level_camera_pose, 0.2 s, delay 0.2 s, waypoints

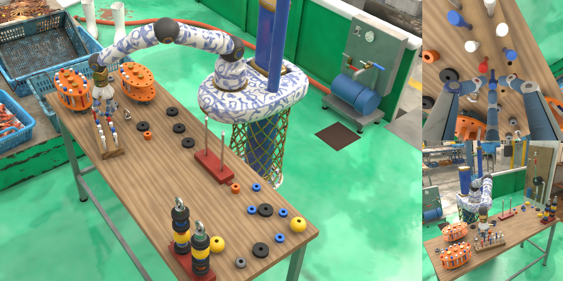R -445 1213 1537, 0 100 0, -84 0 55, 23, tips 0 -20 146, 17 10 146, -17 10 147. Base. Camera 1326, 1 67 74, 100 -1 0
R389803634500600500416500555023t500500500i500500500m500500500 B500500500

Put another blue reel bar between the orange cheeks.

R389804634500600500417500556019t500503500i497498500m503498500
